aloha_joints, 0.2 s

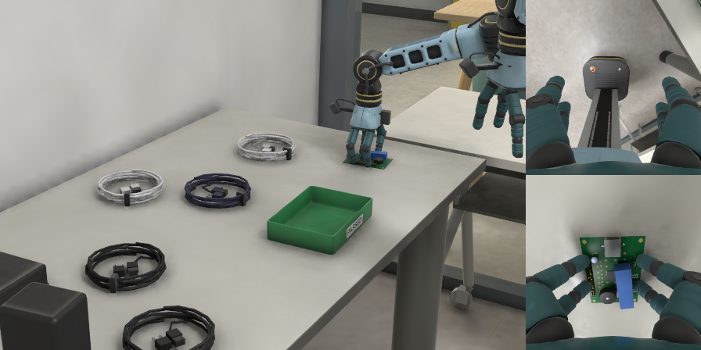R joints 35 83 -56 53 -82 70 -85, 342 -687 7, 0 0 -100, -62 -78 0, 51, tips 19 -34 122, 19 33 123, -19 34 123, -19 -35 123. L joints 109 6 -83 97 -70 96 3, 343 -65 283, 0 0 -100, 0 -100 0, 112, tips 19 66 131, 19 -66 131, -19 -66 131, -19 66 131. Torso joints 598. Camera 1026 1110 743, -22 -90 -38, -97 23 1
[1.906, 0.110, -1.449, 1.688, -1.218, 1.683, 0.048, 1.00, 0.019, 0.066, 0.131, 0.019, -0.066, 0.131, -0.019, -0.066, 0.131, -0.019, 0.066, 0.131, 0.610, 1.444, -0.973, 0.920, -1.435, 1.221, -1.479, 0.46, 0.019, -0.034, 0.122, 0.019, 0.033, 0.123, -0.019, 0.034, 0.123, -0.019, -0.035, 0.123, 0.598]

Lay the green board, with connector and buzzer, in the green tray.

[1.907, 0.116, -1.447, 1.695, -1.217, 1.683, 0.050, 1.00, 0.019, 0.066, 0.131, 0.019, -0.066, 0.131, -0.019, -0.066, 0.131, -0.019, 0.066, 0.131, 0.622, 1.496, -0.962, 1.015, -1.439, 1.250, -1.420, 0.32, 0.019, -0.027, 0.120, 0.019, 0.020, 0.120, -0.019, 0.019, 0.118, -0.019, -0.019, 0.119, 0.598]
